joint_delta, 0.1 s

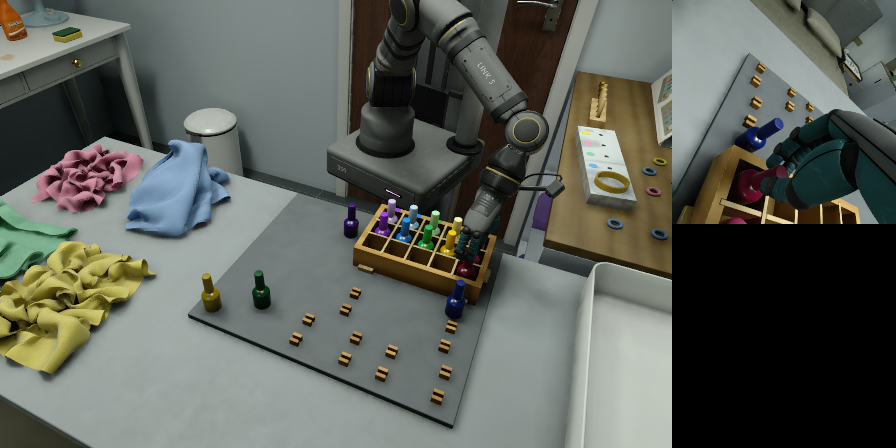R joints -41 28 30 99 -58 61 103, 335 382 882, -2 -3 -100, 100 -8 -2, 7, tips 13 30 104, 20 49 105, 5 51 105. Torso joints 473. Base. Camera 948 589 1439, -59 -50 -64, -65 76 1

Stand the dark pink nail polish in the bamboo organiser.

R497508495504491492512493t501514495i499494498m500492496 B500500500
